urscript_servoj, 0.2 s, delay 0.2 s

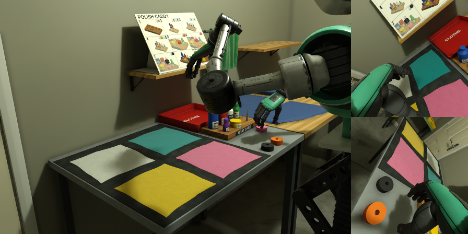R joints 39 78 -59 123 80 -38 -40, 399 -211 892, 24 -7 -97, 29 96 0, 65, tips 15 7 125, 21 87 126, 3 87 126, -13 88 122, -28 90 109. L joints 73 30 -50 107 45 -103 53, 522 85 1136, 0 0 -100, -100 0 0, 96, tips 15 12 123, 21 -106 124, 4 -106 125, -12 -107 122, -28 -104 102. Torso joints 311. Base. Camera -217 1057 1365, 65 -70 -30, -74 -67 -3
servoj([0.6731, 1.3630, -1.0250, 2.1383, 1.3986, -0.6630, -0.7002]) # right
rq_move(82) # right
set_thumb([0.015, 0.007, 0.125]) # right
set_index([0.021, 0.087, 0.126]) # right
set_middle([0.003, 0.087, 0.126]) # right
set_ring([-0.013, 0.088, 0.122]) # right
set_little([-0.028, 0.090, 0.109]) # right
servoj([1.2795, 0.5207, -0.8711, 1.8594, 0.7779, -1.8060, 0.9280]) # left
rq_move(0) # left
set_thumb([0.015, 0.012, 0.123]) # left
set_index([0.021, -0.106, 0.124]) # left
set_middle([0.004, -0.106, 0.125]) # left
set_ring([-0.012, -0.107, 0.122]) # left
set_little([-0.028, -0.104, 0.102]) # left
set_torso([0.311])
set_base([0.000, 0.000, 0.0000])

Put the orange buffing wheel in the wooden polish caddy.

servoj([0.5597, 1.4848, -1.0804, 2.2416, 1.2119, -0.4892, -0.5388]) # right
rq_move(57) # right
set_thumb([0.015, 0.002, 0.125]) # right
set_index([0.021, 0.092, 0.126]) # right
set_middle([0.004, 0.092, 0.126]) # right
set_ring([-0.013, 0.092, 0.122]) # right
set_little([-0.028, 0.094, 0.108]) # right
servoj([1.2799, 0.5201, -0.8719, 1.8581, 0.7770, -1.8055, 0.9274]) # left
